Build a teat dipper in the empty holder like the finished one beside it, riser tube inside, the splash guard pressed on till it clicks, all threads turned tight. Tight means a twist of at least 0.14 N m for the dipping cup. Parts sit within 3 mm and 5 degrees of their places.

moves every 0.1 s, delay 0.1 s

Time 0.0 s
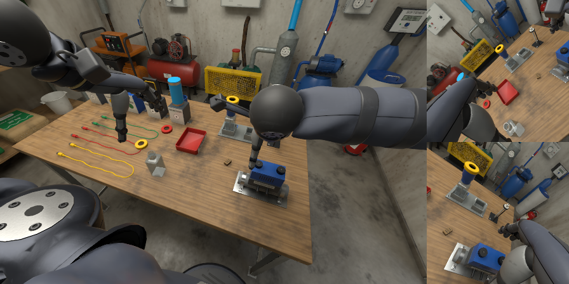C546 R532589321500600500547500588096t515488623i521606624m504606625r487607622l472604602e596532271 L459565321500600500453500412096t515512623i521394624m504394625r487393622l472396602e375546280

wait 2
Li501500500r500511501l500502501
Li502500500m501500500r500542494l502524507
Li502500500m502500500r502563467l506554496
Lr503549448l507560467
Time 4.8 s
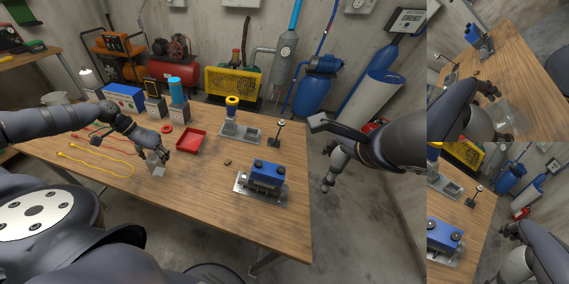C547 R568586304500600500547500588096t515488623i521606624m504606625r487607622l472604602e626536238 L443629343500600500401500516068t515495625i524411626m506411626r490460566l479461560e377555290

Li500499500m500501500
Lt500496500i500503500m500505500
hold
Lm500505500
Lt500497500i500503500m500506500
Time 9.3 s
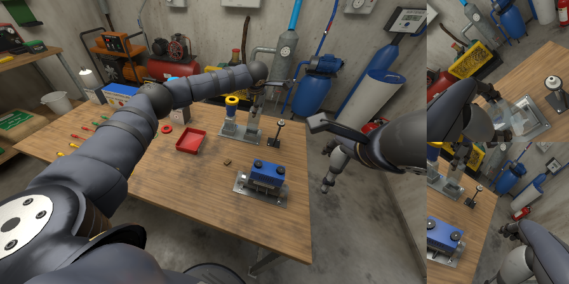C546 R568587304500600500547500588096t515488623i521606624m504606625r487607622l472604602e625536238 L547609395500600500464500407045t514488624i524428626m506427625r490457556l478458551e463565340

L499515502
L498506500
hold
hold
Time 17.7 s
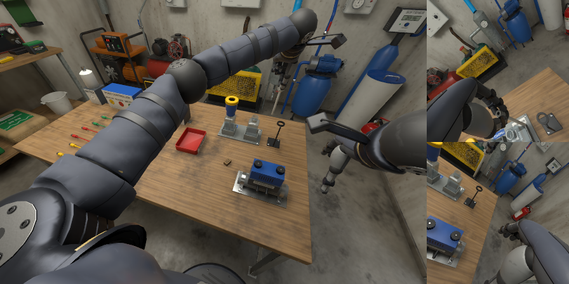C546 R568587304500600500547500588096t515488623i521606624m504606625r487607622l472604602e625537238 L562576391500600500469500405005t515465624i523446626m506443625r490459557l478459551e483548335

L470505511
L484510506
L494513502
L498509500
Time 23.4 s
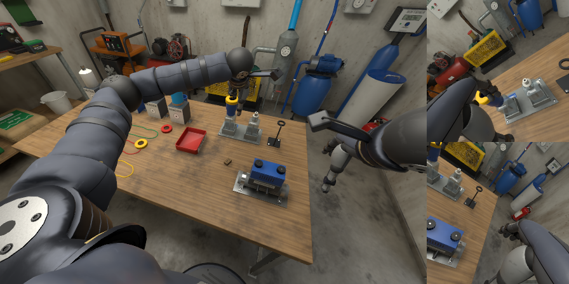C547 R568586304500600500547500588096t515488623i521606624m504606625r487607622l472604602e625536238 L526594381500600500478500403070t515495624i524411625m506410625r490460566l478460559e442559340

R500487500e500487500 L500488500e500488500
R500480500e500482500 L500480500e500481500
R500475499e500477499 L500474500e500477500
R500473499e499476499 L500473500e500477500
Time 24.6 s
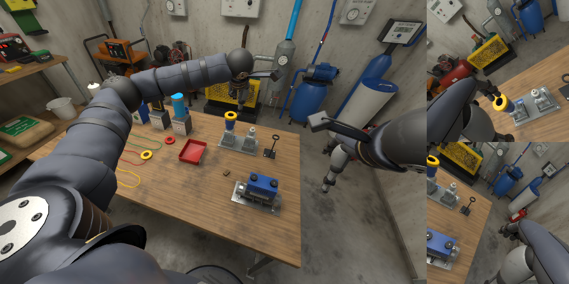C546 R569586304500600500547500588096t515488623i521606624m504606625r487607622l472604602e626536238 L527595381500600500478500403070t515495624i524411625m506410625r490460566l478460559e442560341

R500499500
hold
B500500501
B500500507
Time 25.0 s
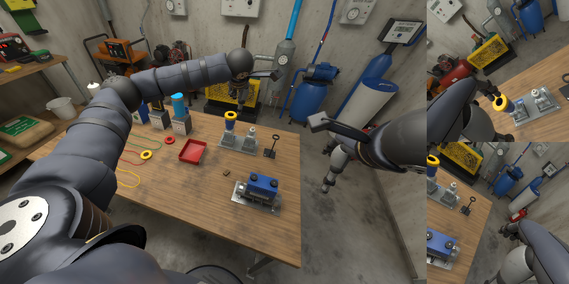C547 R568586304500600500547500588096t515488623i521606624m504606625r487607622l472604602e625536238 L526595381500600500478500403070t515495624i524411625m506410625r490460566l478460559e442560340

B500500519
R499500501 L499500501 B500500533
L497500501 B500500545
R497499501 L496500501 B500500554
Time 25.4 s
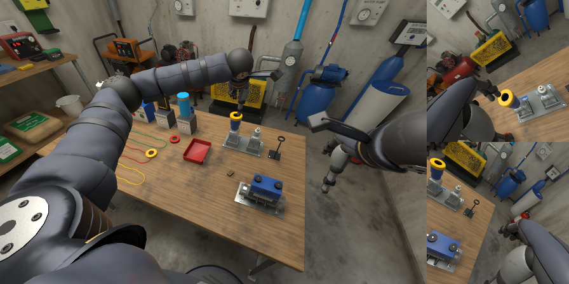C546 R568586304500600500547500588096t515488623i521606624m504606625r487607622l472604602e625536238 L526595381499600500478500403070t515495624i524411625m506410625r490460566l478460559e442560341

B500500562
R499499500 B500500569
B500500574
R499500500 L499500500 B500500576
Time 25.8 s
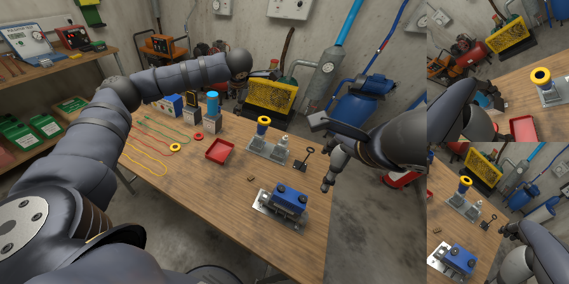C547 R568586304500600500547500588096t515488623i521606624m504606625r487607622l472604602e625536238 L526595381500600500478500403070t515495624i524411625m506410625r490460566l478460559e442560340

B500500577
B500500575
L500499499 B500500571
B500500564
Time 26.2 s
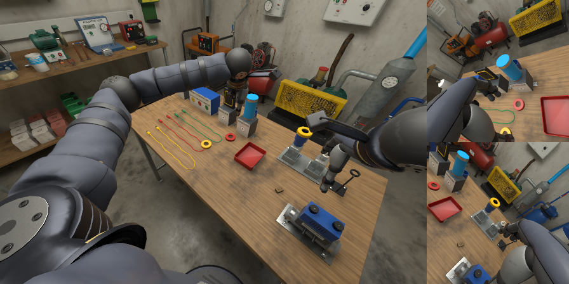C547 R568586304500600500547500588096t515488623i521606624m504606625r487607622l472604602e625536238 L526595382500600500478500403070t515495624i524411625m506410625r490460566l478460559e442560340

B500500556
B500500546
R501500499 B500500536
L502499499 B500500524
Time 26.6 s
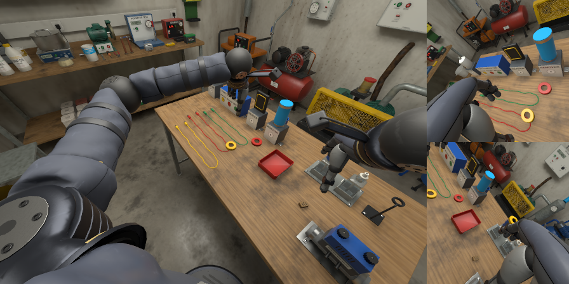C547 R568586304500600500547500588096t515488623i521606624m504606625r487607622l472604602e625536238 L526595381500600500478500403070t515495624i524411625m506410625r490460566l478460559e442560340

R502500499 B500500511
L503500499 B506500502
B519500499
R502501501 B534500499
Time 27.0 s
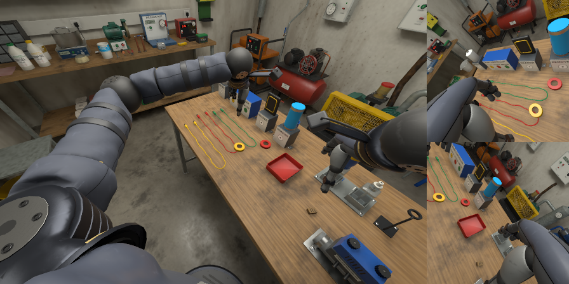C546 R569586304500600500547500588096t515488623i521606624m504606625r487607622l472604602e626536239 L526594382500600500478500403070t515495624i524411625m506410625r490460566l478460559e443560341

B546500499
B553500500
B555500500
B551500500
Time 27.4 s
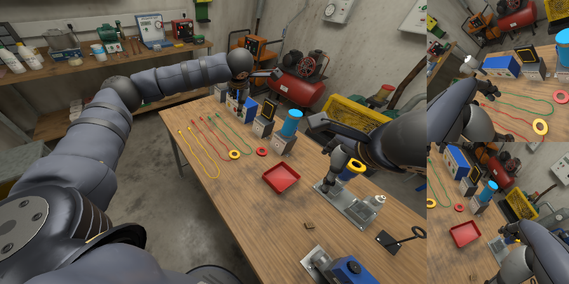C547 R568586303500600500547500588096t515488623i521606624m504606625r487607622l472604602e625536238 L526595381500600500478500403070t515495624i524411625m506410625r490460566l478460559e442560340

B542500500
B529500500
B514500500
B503500496
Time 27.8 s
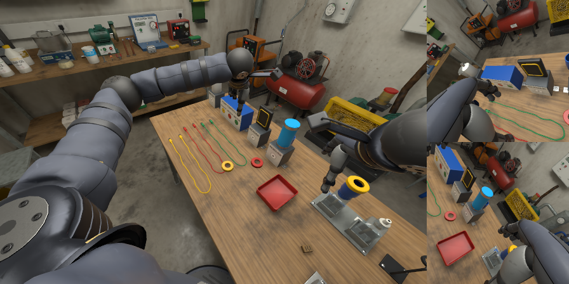C547 R568586303500600500547501588096t515488623i521606624m504606625r487607622l472604602e625536237 L526595381499600500478500403070t515495624i524411625m506410625r490460566l478460559e442560339

B498500489
B499500478
R502500499 B500500469
L504501502 B500500460
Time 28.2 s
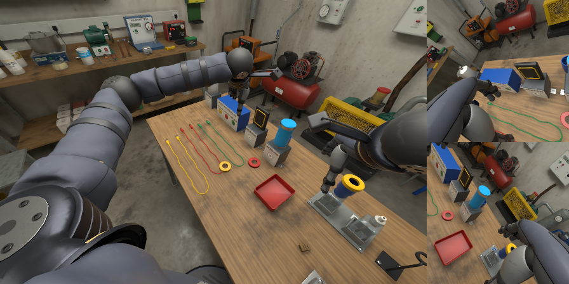C546 R569586304500600500547500588096t515488623i521606624m504606625r487607622l472604602e626536239 L527594382500600500478500403070t515495624i524411625m506410625r490460566l478460559e443560341

L503501501 B500500452
L501499498 B500500444
B500500437
R500499498 B500500431
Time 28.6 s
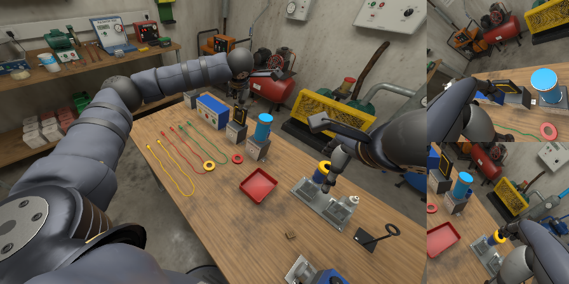C547 R569586303500600500547500588096t515488623i521606624m504606625r487607622l472604602e625536237 L527595381500600500478500403070t515495624i524411625m506410625r490460566l478460559e443560340

L501500500 B500500427
R501500500 B500500423
L501500500500501500500 B500500421
B500500419
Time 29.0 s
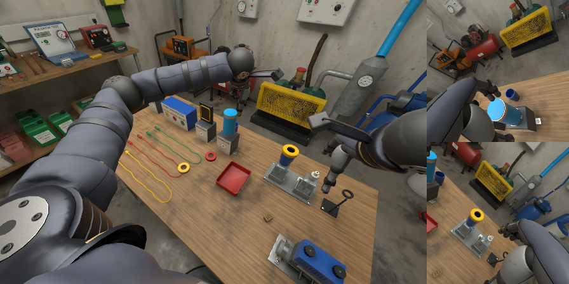C547 R569586303500600500547500588096t515488623i521606624m504606625r487607622l472604602e625536237 L527595381500600500478500403070t515495624i524411625m506410625r490460566l478460559e443560340

B500500419
B500500420
B500500422
R500500500 B500500425
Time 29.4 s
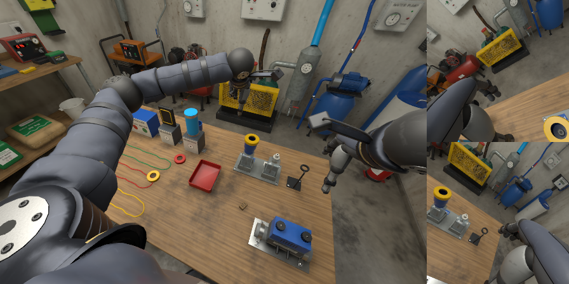C546 R569586303500600500547500588096t515488623i521606624m504606625r487607622l472604602e625536238 L527594381500600500477500403070t515495624i524411625m506410625r490460566l478460559e443560341

B500500429
B500500435
B500500442
L498500500 B500500449
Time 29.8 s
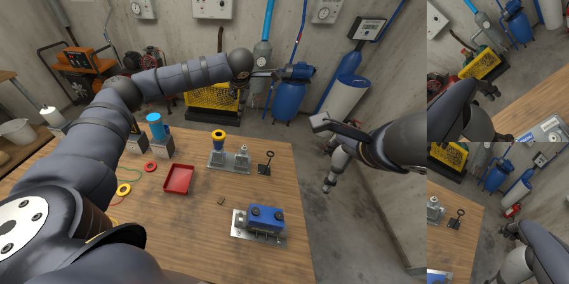C546 R569586303500600500547500588096t515488623i521606624m504606625r487607622l472604602e625536237 L527595381500600500477500403070t515495624i524411625m506410625r490460566l478460559e443560341

B500500457
R498500501 B500500466
B500500475
L498500500 B500500484
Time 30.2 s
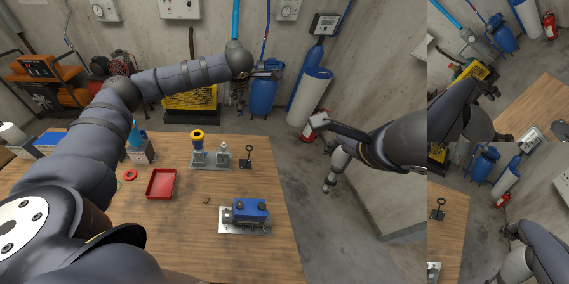C546 R569586303500600500547500588096t515488623i521606624m504606625r487607622l472604602e625536238 L527595381500600500477500403070t515495624i524411625m506410625r490460566l478460559e442560341

L497500501500499500500
hold
hold
hold
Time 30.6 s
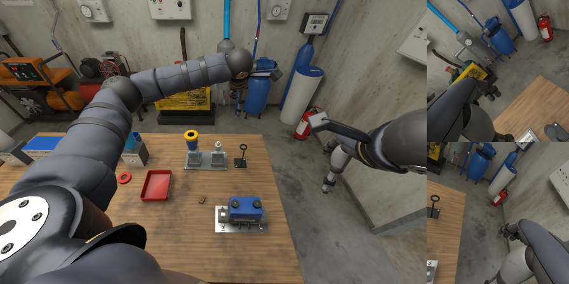C546 R568586303500600500547500588096t515488623i521606624m504606625r487607622l472604602e625536238 L526595381499600500478500403070t515495624i524411625m506410625r490460566l478460559e442560341

R500500500 L501499499
hold
hold
hold
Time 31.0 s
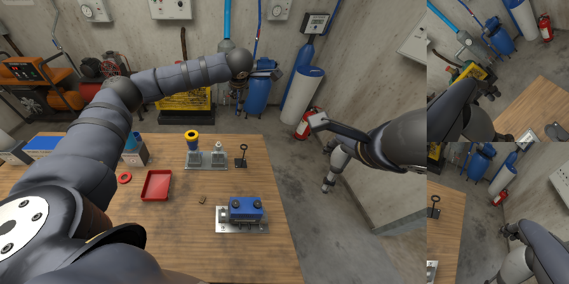C546 R568586304500600500547500588096t515488623i521606624m504606625r487607622l472604602e625536238 L526594381500600500478500403070t515495624i524411625m506410625r490460566l478460559e442560340

L493501501500497500500
L484503503500494500500
L475508505500490500500
L468512507500487500500
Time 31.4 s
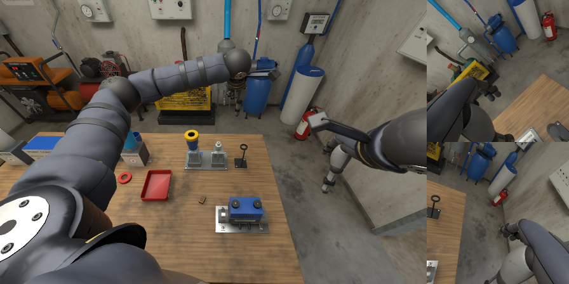C546 R568586304500600500547500588096t515488623i521606624m504606625r487607622l472604602e625536238 L523595382500600500482500402070t515495624i524411625m506410625r490460566l478460559e440560340

L461515508500485500500
L456516509500483500500
L453517509500481500500e473503492
L453517509500481500500
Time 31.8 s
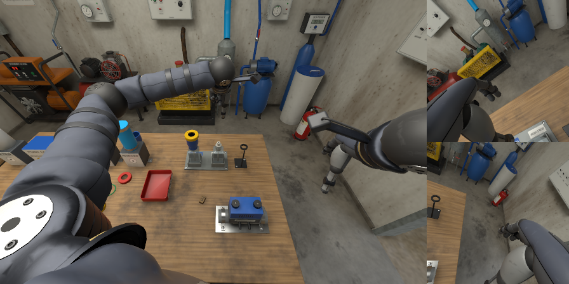C546 R568586304500600500547500588096t515488623i521606624m504606625r487607622l472604602e625536238 L507601385500600500504500400070t515495624i524411625m506410625r490460566l478460559e430563338

L454517510500481500500
L454518510499482500500
L454518509499482501500
L454517509500481501500
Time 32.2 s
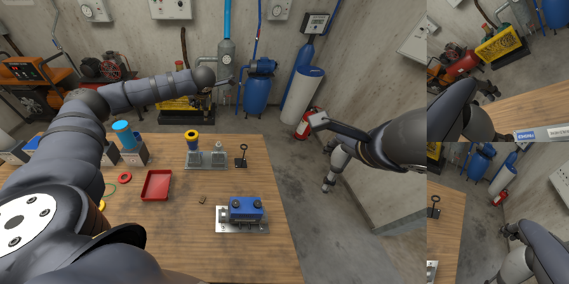C546 R568586304500600500547500588096t515488623i521606624m504606625r487607622l472604602e625536238 L487609389500600500532500405070t515495624i524411625m506410625r490460566l478460559e420565334

L454517509500481500500
L453517510500482500500e484501491
L454517509500482500500e485501491
L454518509500481500500e487500492
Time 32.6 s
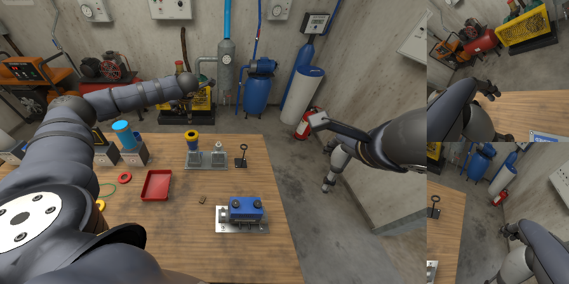C546 R568586304500600500547500588096t515488623i521606624m504606625r487607622l472604602e625536238 L466616393500600500557500418070t515495624i524411625m506410625r490460566l478460559e412567329

L454518509500481501500e488501492
L454517509500482501500
L454518508500482500500
L454518508500481500500
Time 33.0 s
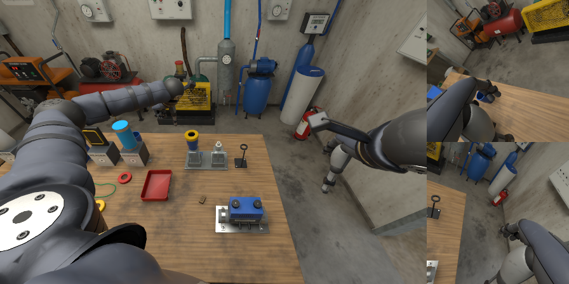C546 R568586304500600500547500588096t515488623i521606624m504606625r487607622l472604602e625536238 L446624397500600500578500437070t515495624i524411625m506410625r490460566l478460559e407568326

L454517507501481500500
L454518507501482500500
L453518507500482500500
L454518506500482501500
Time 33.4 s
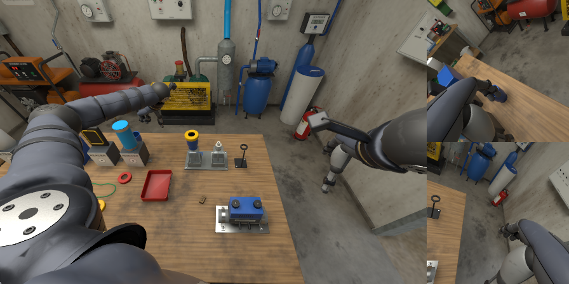C546 R568586304500600500547500588096t515488623i521606624m504606625r487607622l472604602e626536238 L426632400501600500592500461070t515495624i524411625m506410625r490460566l478460559e404570324

L455519504500482501500
L456518504500482500500
L461516503500484500500
L468514502500487501500e510504506
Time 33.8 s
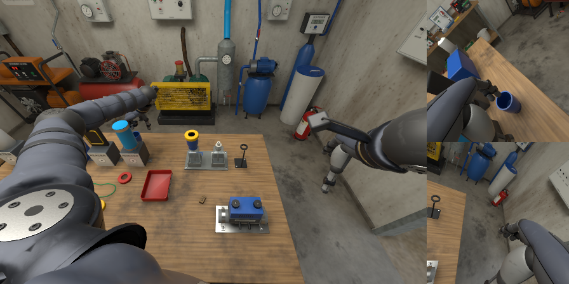C546 R568586304500600500547500588096t515488623i521606624m504606625r487607622l472604602e626536238 L406640403501600500599499487070t515495624i524411625m506410625r490460566l478460559e406573325

L478510502501491501500
L485506501501494500500
L493504500500497500500
L498501500
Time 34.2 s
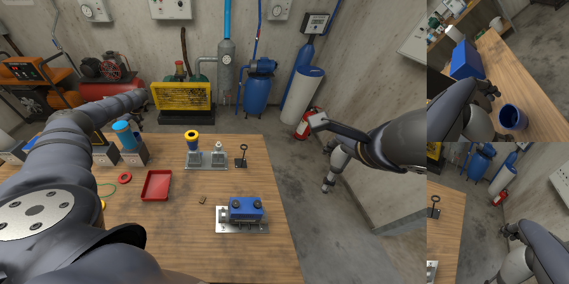C547 R568586304500600500547500588096t515488623i521606624m504606625r487607622l472604602e625536238 L395645403500600500600500503070t515495624i524411625m506410625r490460566l478460559e409575326

hold
hold
L500507499
L500515499
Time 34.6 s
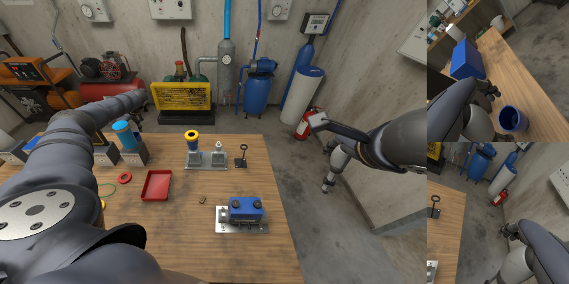C546 R568586304500600500547500588096t515488623i521606624m504606625r487607622l472604602e625536238 L395646403500600500600500503070t515495624i524411625m506410625r490460566l478460559e410575327

L500520499
L500521499
L501518500
L500513500
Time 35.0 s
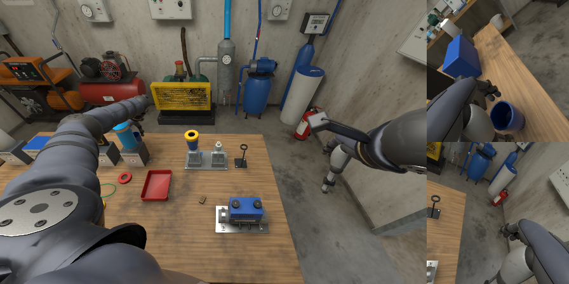C547 R568586304500600500547500588096t515488623i521606624m504606625r487607622l472604602e626536238 L395654403500600500600500503070t515495624i524411625m506410625r490460566l478460559e412579327

L500507500
hold
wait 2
Lt500494500i500506500m500505500
hold
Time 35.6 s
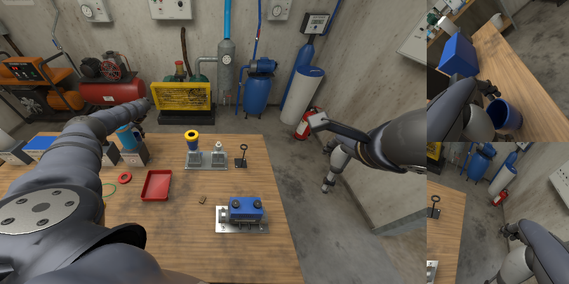C546 R568586304500600500547500588096t515488623i521606624m504606625r487607622l472604602e626536238 L395657403500600500600500503070t515495624i524411625m506410625r490460566l478460559e414581328

Lt500494500i500505500m501505500
Lt500495500i500505500m501505500
Lt500496500i500505500m500505500
Lt500496500i500505500m500505500
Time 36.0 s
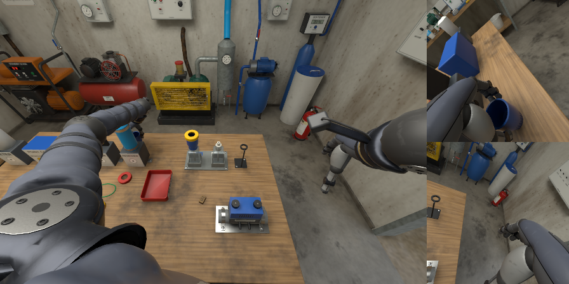C546 R568586304500600500547500588096t515488623i521606624m504606625r487607622l472604602e626536238 L395657403500600500600500503056t515488624i524418625m507417626r490460566l478460559e414581328

Lt500496500i500505500m500505500
Lt500496500i500505500m500505500
Lt500501500i500499500m500506500
Lt500497500i500501500m500502499
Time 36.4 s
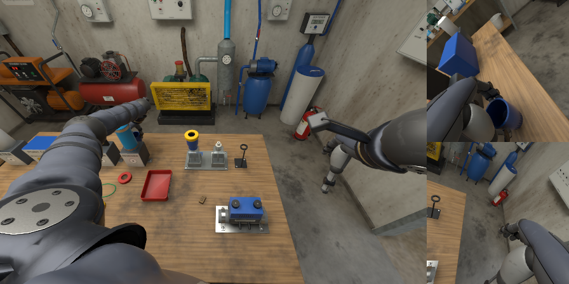C546 R568586304500600500547500588096t515488623i521606624m504606625r487607622l472604602e626536238 L395657403500600500600500503047t515486624i524423625m506423626r490460566l478460559e414581328

Lt501488498i499505499m500504498r500500498l501500499
Lt501478496i499510498m500507497r500500497l501500497
L501495500t501477496i499511498m500510497r500500497
L501487500i499512498m499511497r500500497l500500497
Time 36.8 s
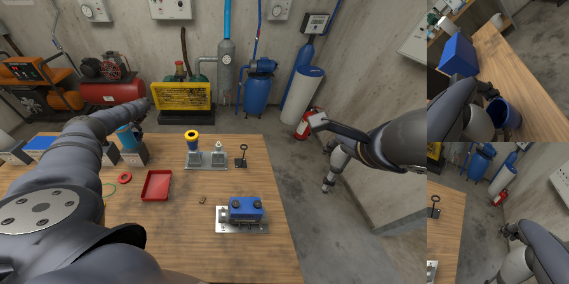C547 R568586304500600500547500588096t515488623i521606624m504606625r487607622l472604602e626536238 L395657403500600500600500503045t515484624i524424625m506424625r490460565l479460558e414581328

L506479499500502500500r500500497
L515473499500505500500r500500497l500500498
L528473498500508500500r500500497l501499498
L540479497500511500500
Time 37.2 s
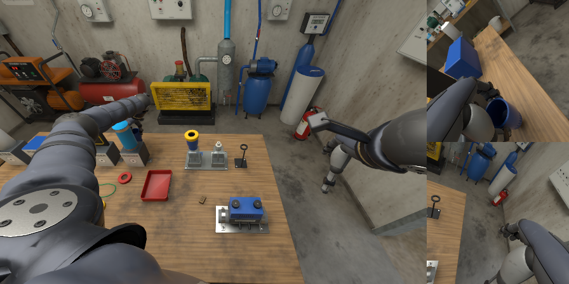C547 R568586304500600500547500588096t515488623i521606624m504606625r487607622l472604602e626536238 L398649403500600500600500500044t515484624i524424625m506424625r490460561l479460555e410577326

L547483497500514500500r500499497l500499498e496491500
L549485497500515500500e500492502
L550485497500514499500e503494503
L550485496499514499500r500499499l500499499
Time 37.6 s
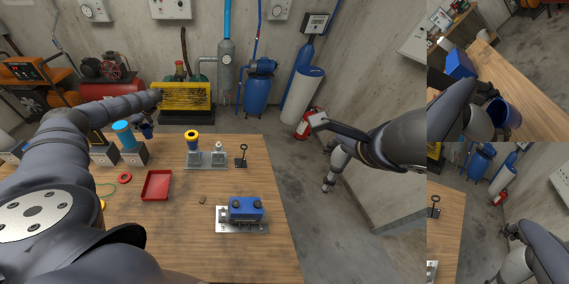C547 R568586304500600500547500588096t515488623i521606624m504606625r487607622l472604602e625536238 L417641402499600500598501481044t515484624i524424625m506424625r490459558l479459552e408573326

L550485495499515500500
L550484495500515500500
L550485495500515500500r499499499l500500499
L549484494500515500500
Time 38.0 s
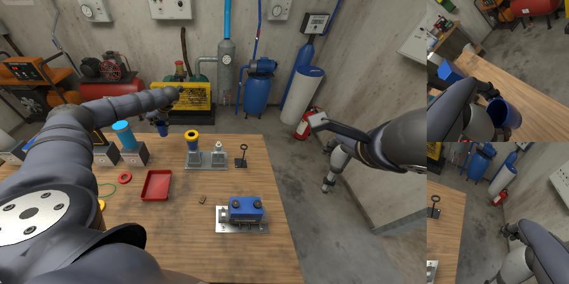C546 R568586304500600500547500588096t515488623i521606624m504606625r487607622l472604602e626536238 L439634400500600500591500460044t515484624i524424625m506424625r490458557l478458551e411572328

L549484493500515499500e513495508
L548485491500514499500
L548484490500515500500
L549484488500515500500
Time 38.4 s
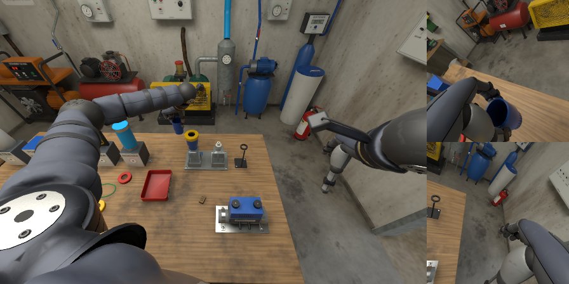C546 R568586304500600500547500588096t515488623i521606624m504606625r487607622l472604602e625536238 L460627397500600500580500440044t515484624i524424625m506424625r490458556l478458551e417571332

L548483486499515500500
L546483484499515500500e518494508
L544483480500515500500e516492507
L541484474500514500500
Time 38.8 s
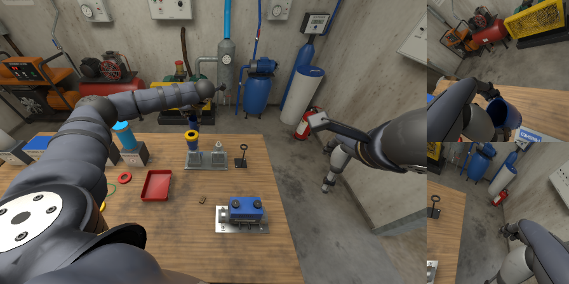C547 R568586304500600500547500588096t515488623i521606624m504606625r487607622l472604602e625536238 L481620391500600500565500424044t515484624i524424625m506424625r490458556l478458551e425569335

L538484470500514500500
L535483468500513499500
L531488469500512499500
L526495474500510500500
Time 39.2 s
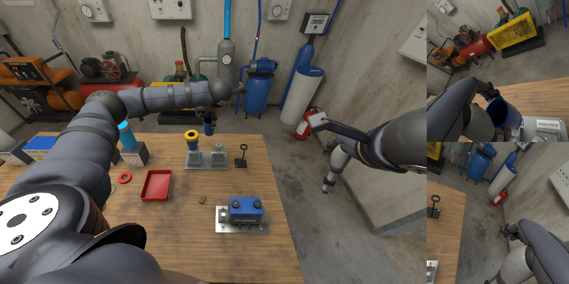C546 R568586304500600500547500588096t515488623i521606624m504606625r487607622l472604602e625536238 L498613379500600500547500412044t515484624i524424625m506424625r490458556l478458551e431568338

L518504482499507500500
L509511491e505502501
L502512497
hold
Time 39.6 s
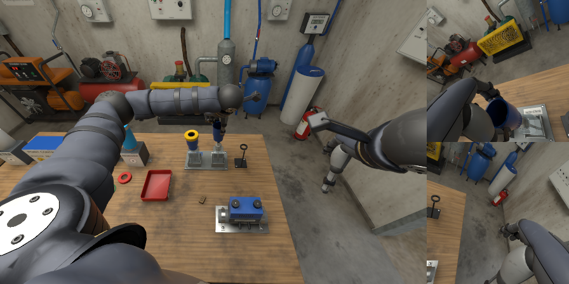C546 R568586304500600500547500588096t515488623i521606624m504606625r487607622l472604602e625536238 L506614371500600500538500407044t515484624i524424625m506424625r490458556l478458551e435569339

hold
hold
L500500500500501500500
hold
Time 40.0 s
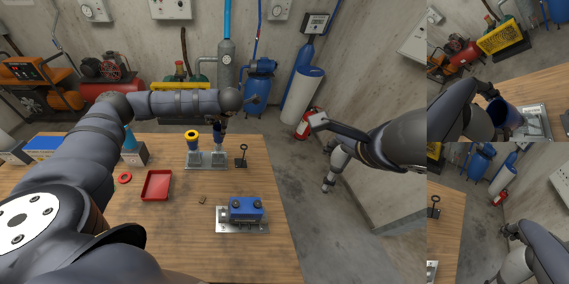C546 R568586304500600500547500588096t515488623i521606624m504606625r487607622l472604602e625536238 L506615371500600500538500407044t515484624i524424625m506424625r490458556l478458551e435569338

L500500500500500500500t501478496m501510498r500499500
L500503500
L500509500
L500513500
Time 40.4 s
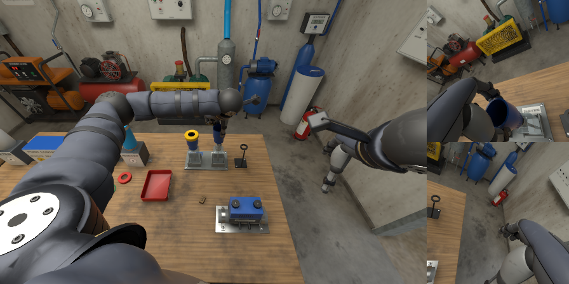C546 R568586304500600500547500588096t515488623i521606624m504606625r487607622l472604602e625536238 L506617371500600500537500407044t515484624i524424625m507424625r490457556l478458551e435569338

L500513500
L500511500
L500509500
L500507499
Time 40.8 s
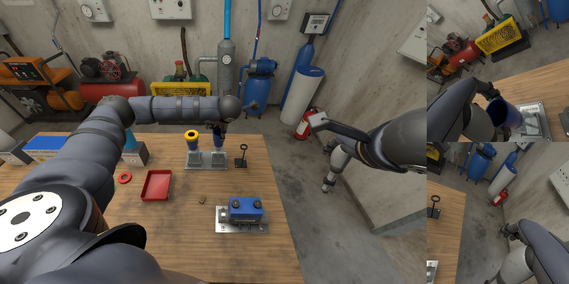C547 R568586304500600500547500588096t515488623i521606624m504606625r487607622l472604602e625536238 L506622371500600500537500407044t515484624i524424625m507424625r490457556l478458551e435572338

L500505499
L500505500
L500506500
L500504500
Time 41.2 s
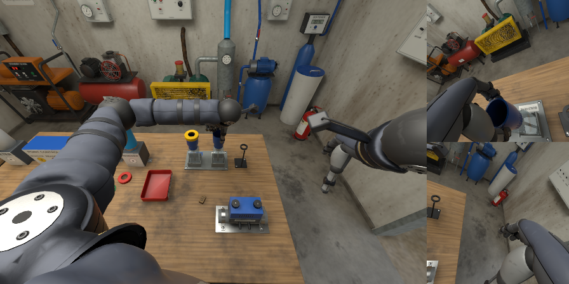C546 R568586304500600500547500588096t515488623i521606624m504606625r487607622l472604602e625536238 L506625371500600500537500407044t515484624i524424625m507424625r490457556l478458551e435573338

hold
hold
L500502500500510500500
L500502500500521500500
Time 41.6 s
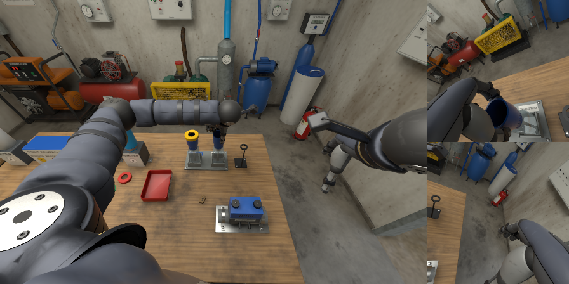C546 R568586304500600500547500588096t515488623i521606624m504606625r487607622l472604602e625536238 L506625371501600500536500407044t514484624i524424625m507424625r490457556l478458551e435573338

L499503499500534500500e470493492
L499503499500543500500
L500503499500548500500
L500503499500549500500e467492486
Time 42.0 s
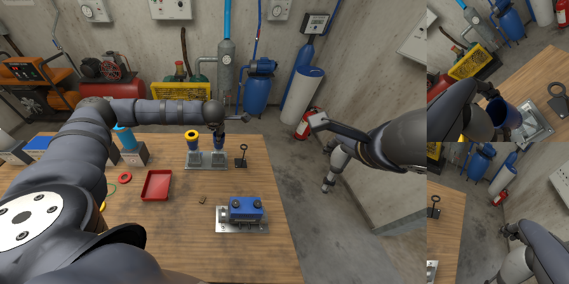C546 R568586304500600500547500588096t515488623i521606624m504606625r487607622l472604602e626536238 L506625371500600500484500401044t514484624i524424625m507424625r490457556l478458551e424571335

L500503499500548500500
L500503500500546500500t503478495e483490492
L500502500500543499500
L499502500499539499500
